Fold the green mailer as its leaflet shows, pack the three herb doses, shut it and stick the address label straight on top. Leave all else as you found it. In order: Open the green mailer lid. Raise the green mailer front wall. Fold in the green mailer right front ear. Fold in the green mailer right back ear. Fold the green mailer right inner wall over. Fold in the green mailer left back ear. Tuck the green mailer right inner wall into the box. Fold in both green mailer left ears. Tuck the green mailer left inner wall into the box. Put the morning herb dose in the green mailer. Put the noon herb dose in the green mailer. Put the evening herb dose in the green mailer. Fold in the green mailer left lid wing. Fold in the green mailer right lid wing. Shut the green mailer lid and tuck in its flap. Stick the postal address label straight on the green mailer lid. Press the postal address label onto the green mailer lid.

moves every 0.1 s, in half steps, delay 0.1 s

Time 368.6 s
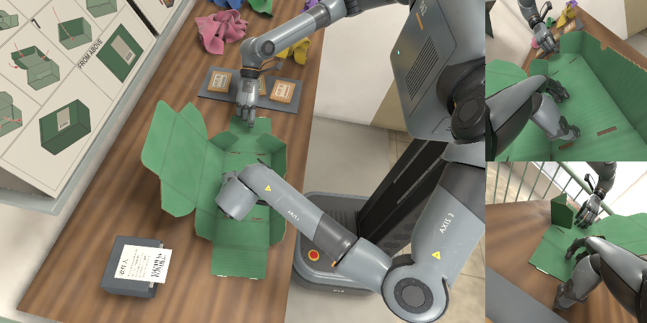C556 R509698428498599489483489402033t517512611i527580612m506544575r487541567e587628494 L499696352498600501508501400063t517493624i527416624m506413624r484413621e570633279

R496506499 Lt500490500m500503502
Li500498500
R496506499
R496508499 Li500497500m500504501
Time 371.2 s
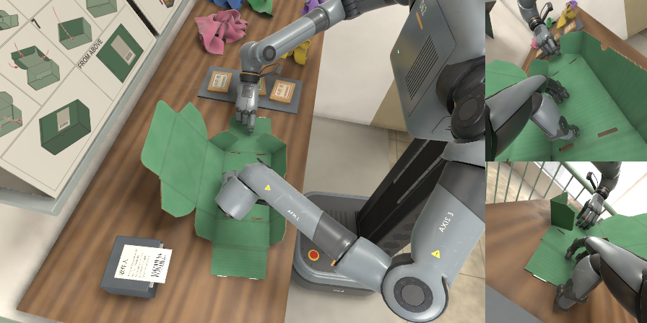C556 R509699424498600490484490402035t517511610i527580612m506544575r487541567e586630492 L499696353498600501507501400061t516491623i527414625m506414624r484413621e570633279

R495496486t500504499 Li500502500
R495480484t500505499 Lt501494501
R495466479
R496464472 Lt501495501m500503501
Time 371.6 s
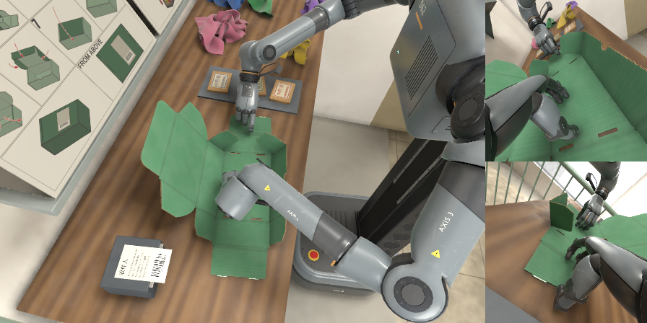C556 R509697424498600490484490402035t517510611i527580612m506544575r487541567e586629492 L499696353498600501507501400060t517491623i527414625m506415624r484413621e570633279

R495466466t501506498
R494468464t501507498 Lm500501501
R495472456t501507497 Lt502494500
R494476446t500508497 Lm500500501
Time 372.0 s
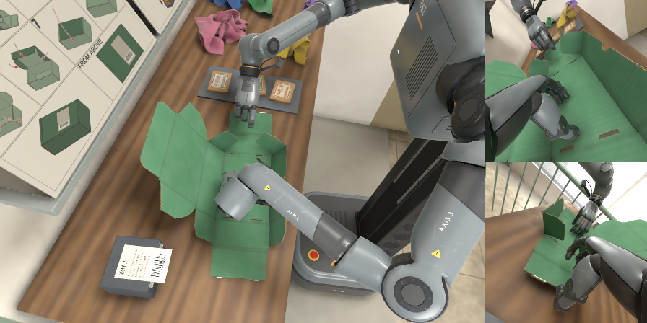C556 R508689421498600491484490402035t517510611i527580612m506544575r487541567e585627493 L499696352498600501508501400060t516492624i527415624m506416624r484413621e570633279

R494484436 Lt502495500i500499500m500499501
R493496435t500507499
R496500472t500504500 Lm500498501
R499496529t500501501 Li500500501
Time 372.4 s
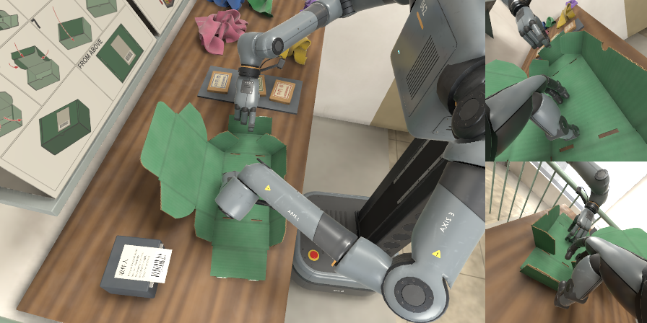C556 R507682409498600491484490402028t517518607i527580612m506544575r487541567e580628490 L499696352498600501508501400060t516491623i527414624m506415624r484413621e570633279

R502502566t500499502 Li500500501
R503520581t500496502 L504532495t502498501
R501544570t500495502
R499560549t500497500i500499499 Lt502498500m500499501
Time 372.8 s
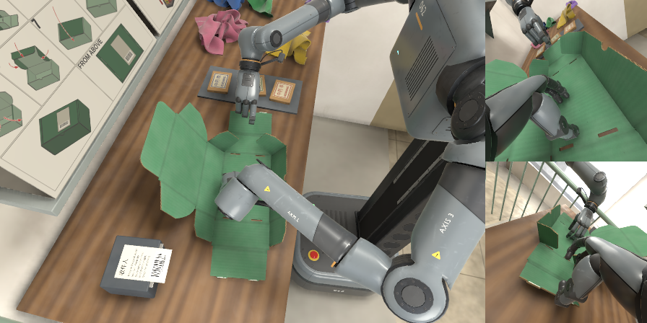C556 R509683421498599489484489402029t517517609i527580612m506544575r487541567e585625495 L499696352499600501508501400060t516491624i527414625m506415624r484413621e570633279

R496564522t500499500i500499500 Lt502499500m500498501
R494560495t500503500i500496500m500500499r500500499
R493542475t500502498i500497498m500500501r500499500 Lm500497501
R492518460t500502499i500498499m500500499 L503532492t502499500i500499500
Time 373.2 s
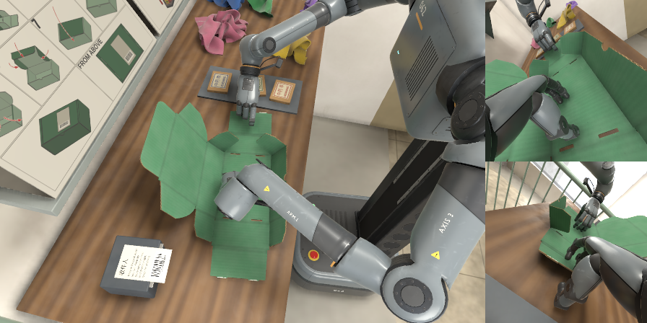C556 R509697426498599489484489402029t517515610i527577611m506544574r487540566e586630492 L499696352499600501507501400060t517491624i527415625m506415625r484413621e570633279

R492494460506500499500t500502500i500498500m500500498r500500498 Lm500496501
R495476469515502496500t500506499i500495498m500500497 Lt502500500
R496470478517502497500t500506498i500495497m500500497r500500497 Li500499500m500496501
R496472482511500498500t500501499i500499499m500500502r500500502 Lt502501501
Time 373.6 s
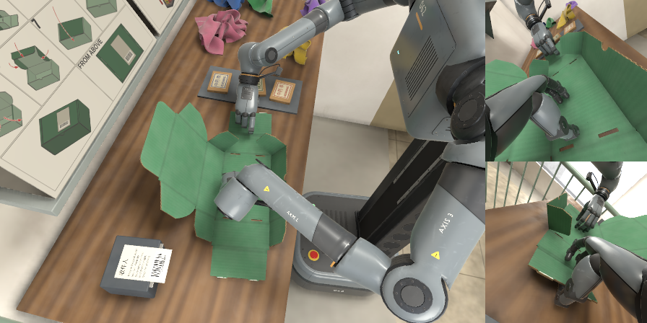C556 R509696420499600494484494402025t517518609i526574610m506544573r487540565e584630491 L499696352499600501507501400060t517491623i527414625m506415624r484413621e570633279

R497476483t500497500i500496501 Lm500495501
R497480483
R497486488i500495500 Lt503502500
Ri499495500
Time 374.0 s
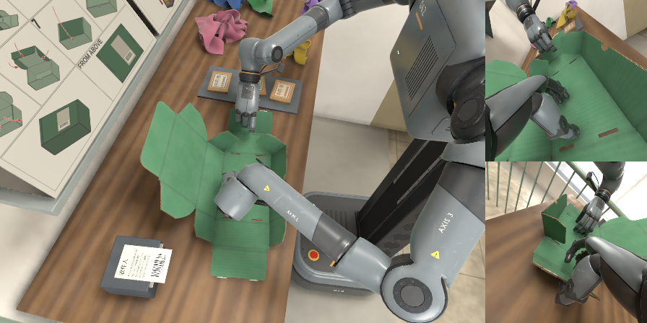C556 R509689416500600499484499401022t517517608i526569609m506544575r487540567e581629491 L499696352499600501507501400060t517491624i527414625m506415624r484413621e570633279

Ri499495500 Lt503503500m500494501
Ri499495500
Ri499495500
Ri499495500 Lt502504500
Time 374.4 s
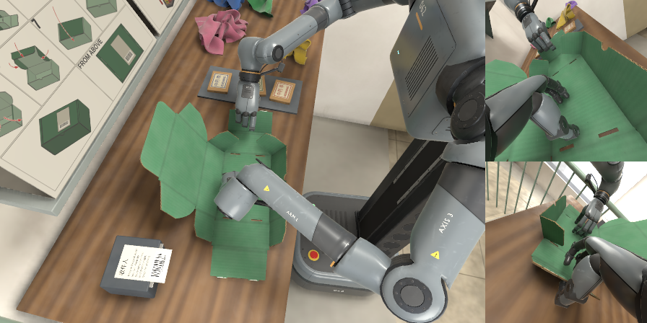C556 R509689416500600499484499401020t517517608i525562609m506544575r487540567e581629491 L499696352499600501507501400060t517491623i527414625m506415624r484413621e570633279

Ri499495500
Ri499495500 Lm500493501
Ri499495500 Lt502505501m500493502
Ri499495500
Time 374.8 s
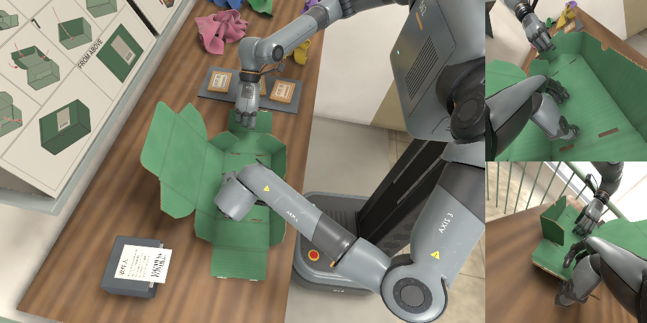C556 R509689416500600499484499401017t517517608i525557609m506544575r487540567e581629491 L499696352499600501507501400060t517491623i527414625m506415624r484413621e570633279

Rt500502499i500499499 Lm500492502
Rt500505499i500498498m500500499r500500499
Rt501508498i500495496m500500497r500500497 Lt502506499i500498500
Rt501510498i500492495
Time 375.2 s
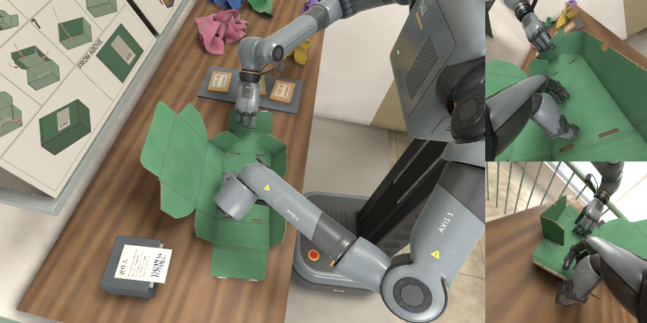C556 R509689416500600499484499401013t517519607i524553608m506544574r487540566e581629491 L499696352499600500507500400060t517491624i527414625m506415625r484413621e570633279

Rm500500497r500500497 Lt502507499m500491501
Rt500508498i499493498m500500497r500500497
Rt500507499m500500497r500500497 Lm500490501
Rt500508498i499492497m500500497r500500497
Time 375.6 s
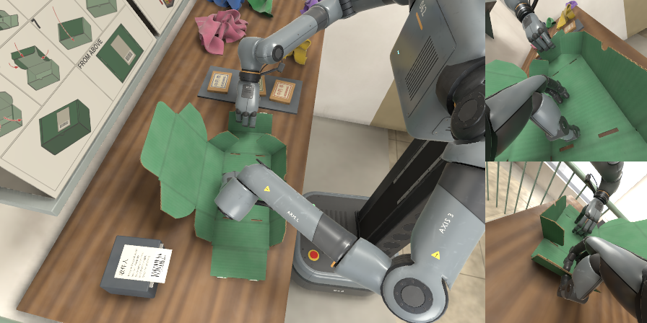C556 R509689416500600499484499401000t518529607i524546605m506544570r487540562e581629491 L499696352498600501507501400062t517493623i527414625m506415624r484413621e570633279

Rt500509497i499491495m500500497r500500497 Lm500490502
Rt501510496i499490494m500500497 Lt501505501
Ri499490493m500500497r500501498
Rt501510495
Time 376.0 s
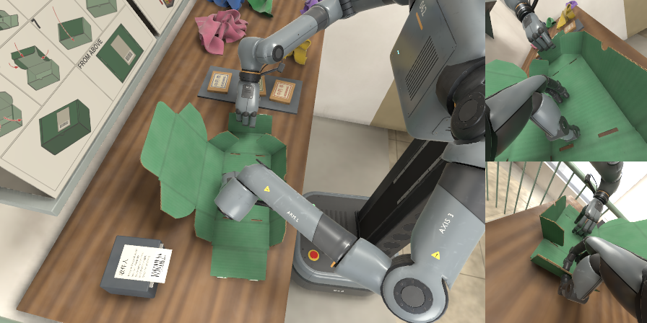C556 R509689415500600499483499401000t518530608i524546607m506544566r487540558e581629491 L499696352499600501507501400062t517492624i527414625m506414624r484413621e570633279

R494500501 Lt501506500
R493490500m500501499r500501499
R491478499
R490472497
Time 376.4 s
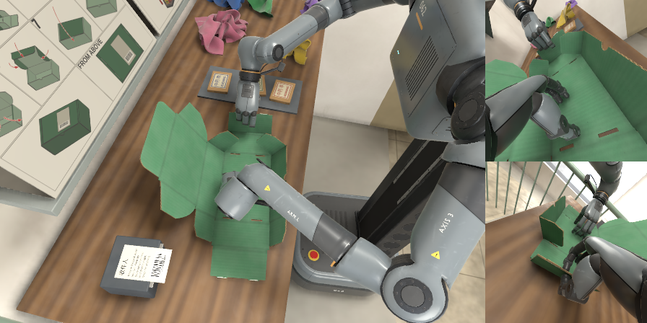C556 R509688415500600499483499401000t518530608i524546607m506544564r487542557e581628491 L499696352498600500507501400062t517492624i527414625m506414624r484413621e570633279

R489470495
R490466490 Lt500507499
R492462484 Lm500490502
R491462479
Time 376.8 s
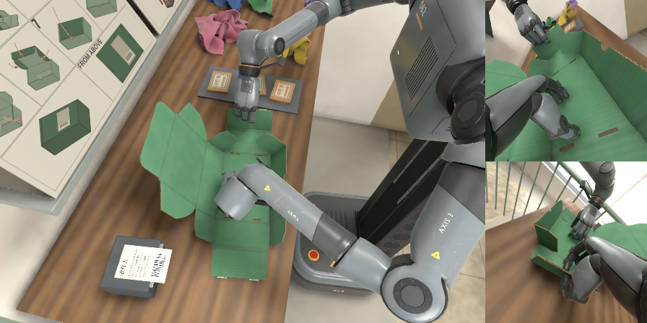C556 R508681414500600499483499401000t518530608i524546608m506545564r487542557e580627492 L499696352498600500508501400062t518492624i527414625m506414624r484413621e570633279

R492464474
R492466470 Li500499501
R492472467 Lt499506500
R491474461t501509495i499489490r500501500
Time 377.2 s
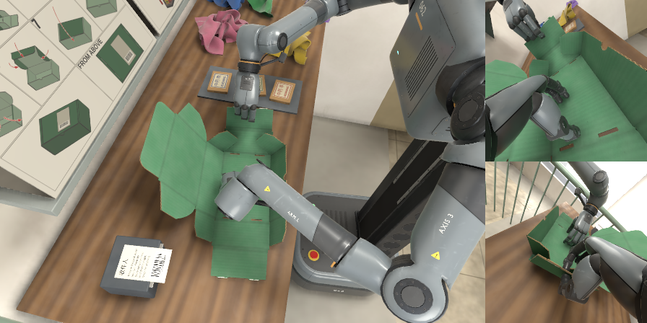C556 R508674408500600499483499401000t518530608i524547608m506545564r487542557e576626490 L499696352498600501508501400063t518493623i527414625m506414625r484413621e570633279

R491478459t501511495
R491476459 Lt499503500
R490480456 Lt499502500
R491488454 Li500500499
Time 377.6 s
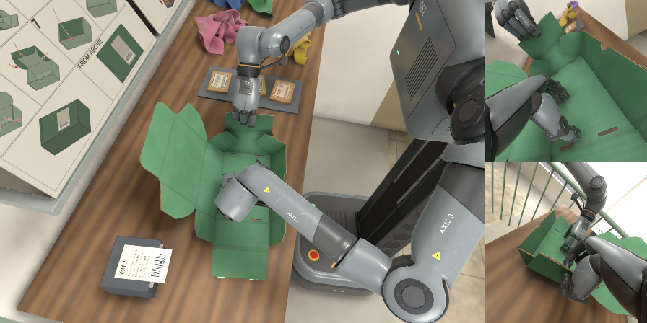C556 R507670398500600500483500401000t517531608i524546607m506545564r486543557e570627485 L499696352499600502508502400066t517495624i527413625m506413625r484413621e570633279

R493494455 Lt499501500m500491501
R493500455 L505532496i500501499
R491506454 Lt498500500
R492514457
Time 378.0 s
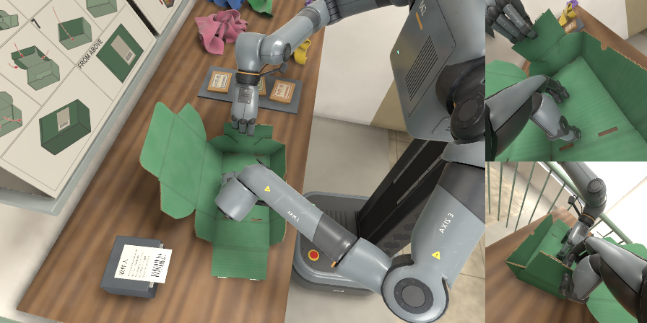C556 R506669389500600500483500401000t517531608i524546607m506545564r486543557e565629479 L499696352498600501508501400066t517496624i527413624m506414624r484413621e570633279

R493522463t501508497i499492494 Lt498499500
R493520475500498497500t500502500i500497498 Lt498498500
Rt500499501i500498499 Li500502501
R496510502t500498500i500498498 Lt498497500
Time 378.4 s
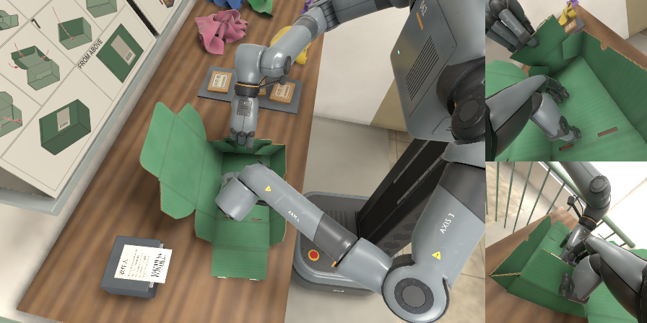C556 R506671382500600500484500401000t517530608i524549610m506545564r486543557e563630474 L499696352498600501509501400066t517495623i527413624m506413624r484413621e570633279

R495508504t500498500i500498498
Rt500497500i500499498 Lt498497500
Rt500494500i501506498m500499502r500499502 Lt498496500i500503500m500492502
Rt500490501i502517498m500500506r500499505
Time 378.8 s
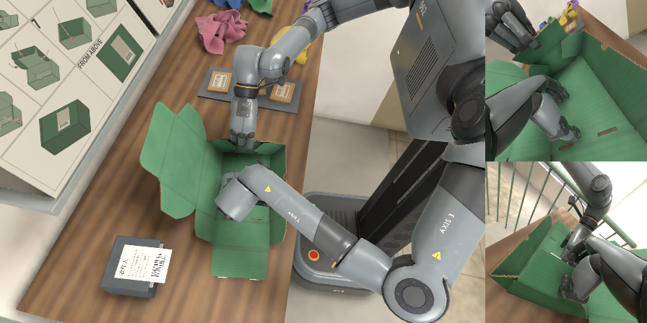C556 R506672382500600500484500401004t517527607i524550610m506545564r486543557e563630475 L499696352498600501509501400066t517495623i527413625m506413624r484413621e570633279

Ri502517499m500499507r500499505 Lt498495500
Ri501509500m500500507r500499505 Li500504500m500493502
Ri500501501m500500505r500499505
Rt501501500i500498501m500500503r500499504 Lt498494500
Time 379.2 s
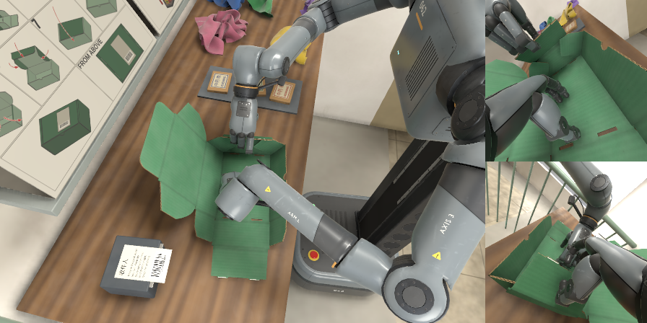C556 R505672382500600500484500401021t517518608i526567608m506544571r487541562e563630475 L499696352498600501509501400066t517495623i527413625m506413624r484413621e570633279

Rt501502499
Rm500500501 Lt498493500i500505500
Rt500503499
Lt498492500m500494502
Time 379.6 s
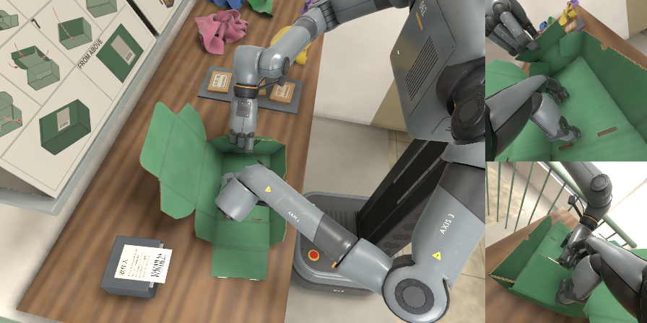C556 R506672382500600500484500401018t518520607i526565609m506544575r487540566e563630475 L499696352498600501509501400065t517495623i527414624m506413624r484413621e571633279

Rt500502500 Li500504501
Rt500502500
Lt499492501m500494503
Lt499492500
Lt499492500
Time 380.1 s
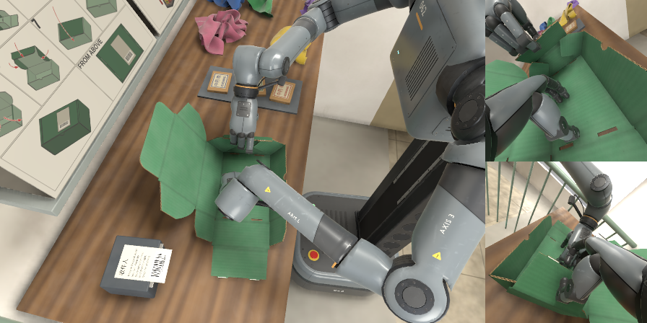C556 R506672382500600500484500401015t518523607i526565609m506544575r487540566e563630475 L499696352498600502509502400063t516493624i527414625m506413625r484413621e571633279

Rt499500500 Lm500494502
Lt500493500m500494502
Li500503500
hold
Lt501493500i500503499
Lm500495501
Rt500499500
Li500498500
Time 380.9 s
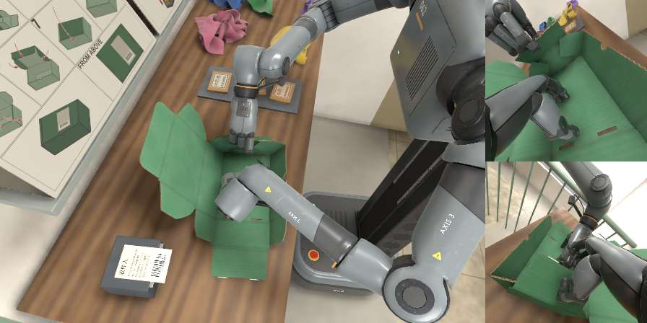C556 R506672382500600500484500401015t517522607i526565609m506544575r487540566e563630475 L499696352498600501508501400061t516492623i527417624m506412625r484413621e571633279

Rt500499501
R496502499500500500500 Lt501494501i500497501m500496502
Lm500497502
R494504501 Lt502495500i500496500
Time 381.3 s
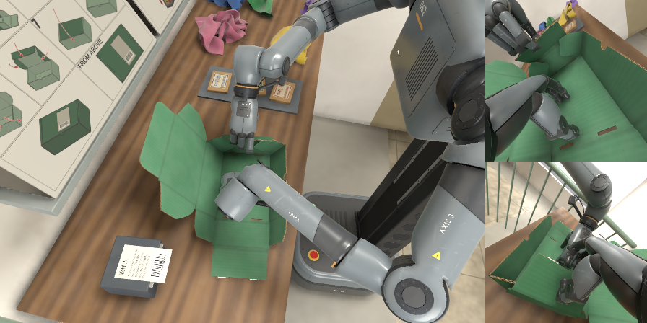C556 R506672382500600500484500401017t517521608i526565609m506544575r487540566e563630475 L499696352498600501508501400060t516491624i527417625m506412625r484413621e570633279

Rt500501500
Lt502496500i500495500m500498502
Li500495500
Rt500500499 Lm500498502
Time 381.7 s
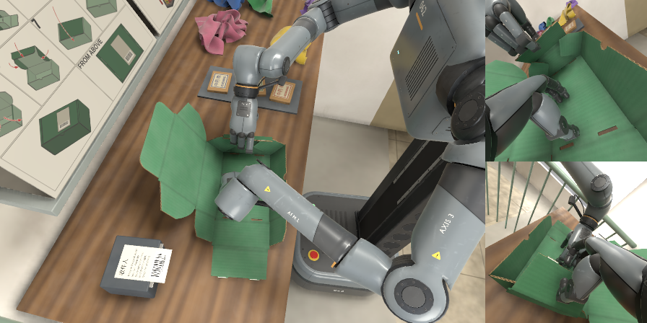C556 R506672382500600500484500401016t517522608i526565609m506544575r487540566e563630475 L499696352498600501508501400062t516492624i527414625m506413625r484413621e570633279

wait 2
Lt502495500i500501500
Li500502500
Rt501501500
Li500503500
hold
Lt503495500
Li500502500
hold
Li500502501
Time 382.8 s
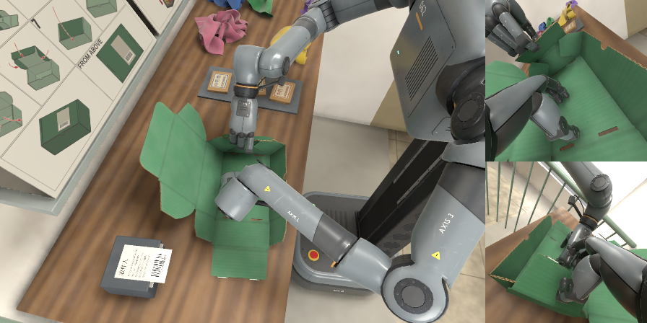C556 R505672382500600500484500401015t518522607i526565609m506544575r487540566e563630475 L499696352498600501507501400063t517493623i527413624m506414625r484413621e570633279

Rt500499500 Li500502501
Rt499499500 Lt503494501
R496500505t499493502i500506500 Li500502500
R496490522t499487506i501512500 Lm500497501
R497478542t500490504i501505500
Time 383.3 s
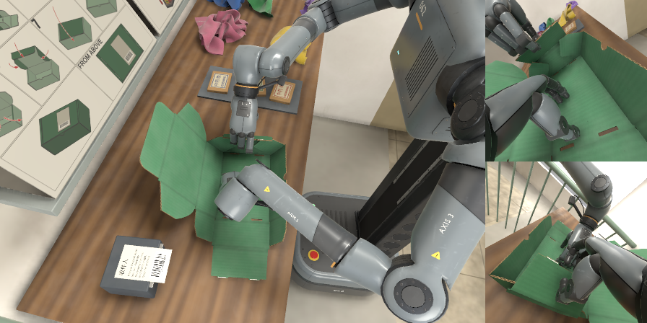C556 R506672383500600500484500401019t517520608i526566609m506544575r487540566e563630475 L499696352498600501507501400063t517493624i527414625m506414625r484413621e570633279

R501468550t500489505i500506500
R504462550t500492509i501509506 Li500503500
R506454549t500492510i501511509
R509454546t500496507
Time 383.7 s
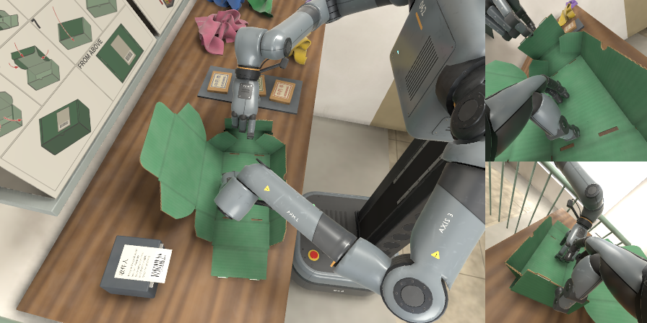C556 R507665393500600500484499401039t517505616i527577611m506544575r487540566e567627483 L499696352498600501507501400063t517493624i527414625m506414625r484413621e570633279

R506474526t500502503
Rt500503499i500501501 Lt503494500
Rt500504497
Rt500503495
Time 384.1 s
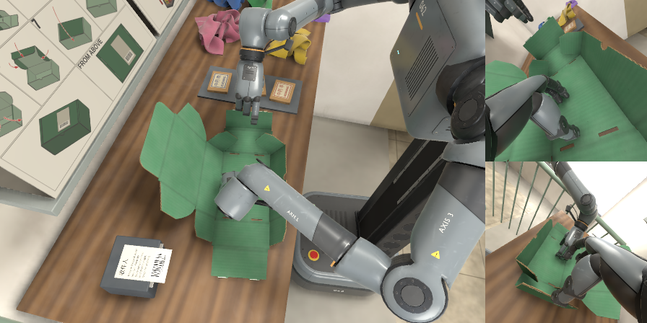C556 R509658399500600500484500401044t517504623i527585618m506544575r487540566e570623488 L499696352498600501507501400063t517493624i527414625m506414624r484413621e570633279

Rt500501496
R494502501t500501497 Lt503494500
Rt500500499i500501501m500500501
Rt500496503i500507505m500501514
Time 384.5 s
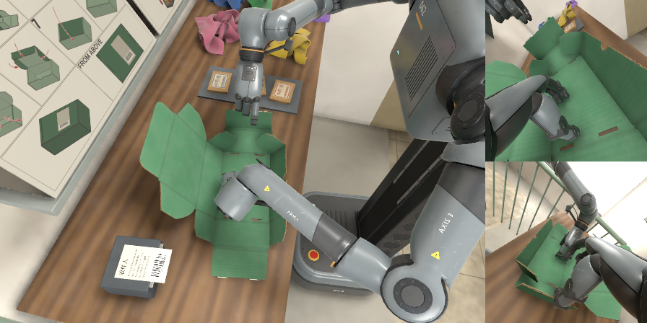C556 R509658399500600500484500401042t517507618i527585618m506544575r487540566e569623488 L499696352498600501507501400063t517493624i527414625m506414624r484413621e570633279

Rt500488505i501514506m500513534
Rt500484504i501516504m500543545
Rt500487501i501512500m500554532
Rm500545513 Li500504500
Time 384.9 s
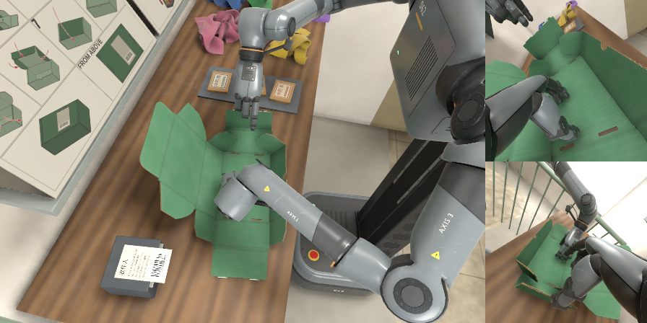C556 R508658399500600500484500401078t517492623i529603624m506571620r487540566e569623488 L499696352498600501507501400063t517493623i527414625m506414624r484413621e570633279

Rt500496499m500525501
hold
hold
hold
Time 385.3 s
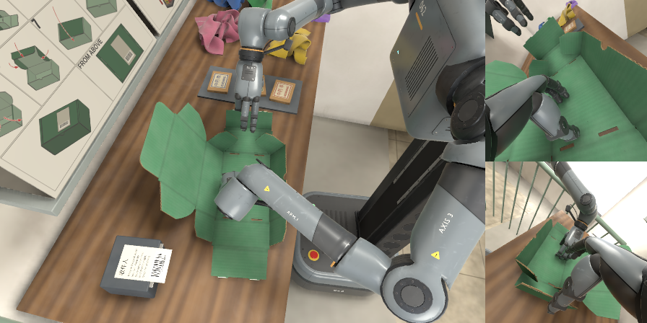C556 R508658399500600500484500401096t516487622i529606623m506606625r487540566e569623488 L499696352498600501507501400063t517493623i527414625m506414624r484413621e570633279

hold
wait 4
R503506492498516503500 Lt504493500
R512510487495532504500
R519510484494536505500
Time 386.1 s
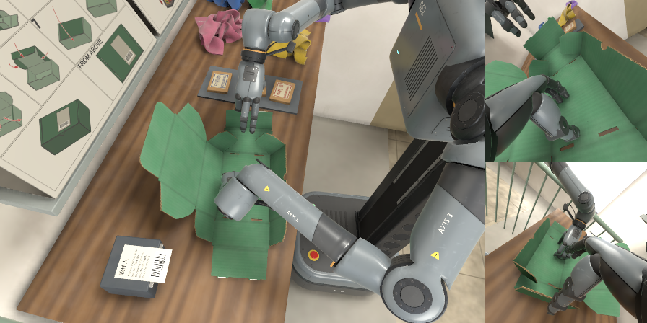C556 R510659398498600498472498404096t516487622i529606623m506607625r487540566e573625489 L499696352498600501507501400063t517493623i527414625m506414624r484413621e570633279

R519510484494536505500
R517512483494536505500 Lm500497502
R516512482494536505500 Li500505501
R517512483494536505500
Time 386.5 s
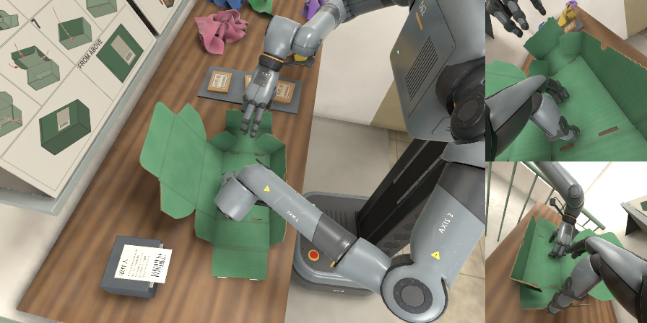C556 R515660394493600494447491416096t516487622i529606623m506607625r487540566e582633488 L499696352498600501507501400063t517493623i527414625m506414624r484413621e570633279

R516512485495536506500 Lt503493501
R516512485495536506500
R516510485494536505500
R517510483494536505500
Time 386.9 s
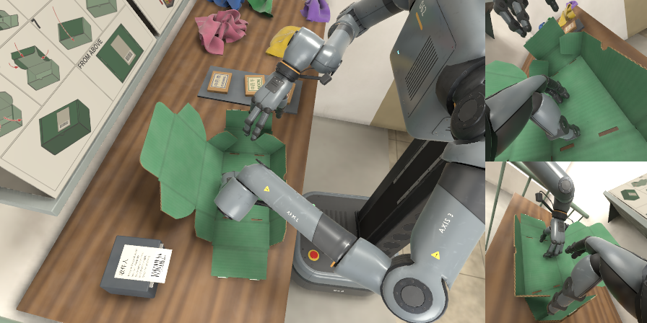C556 R518662391487599493428486432096t516487622i529606623m506607625r487540566e590640483 L499696352498600501507501400062t517492624i527414625m506414625r484413621e570633279

R516510482495536506500 Li500504499m500496501
R516512482495536506500
R515512483495536506500 Lt502494500
R513512482496536505500e536526454
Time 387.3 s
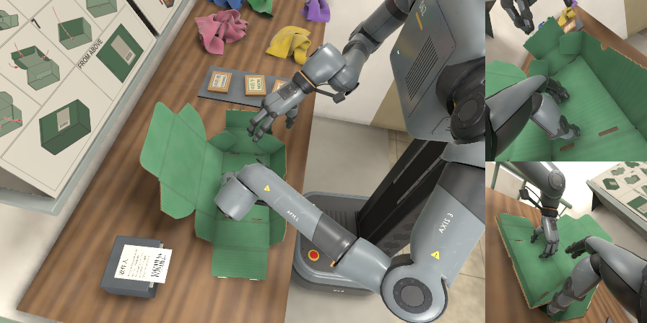C556 R523664387479598493411478459096t516487622i529606623m506607625r487540566e603651471 L499696352498600500507501400061t517492624i527416624m506414624r484413621e570633279

R511514481496536505500e531522454
R511518478496534509500e534520450 Li500501501
R510524473496534512500e534518450
R509528467498532516500e526514450 Lt502495500
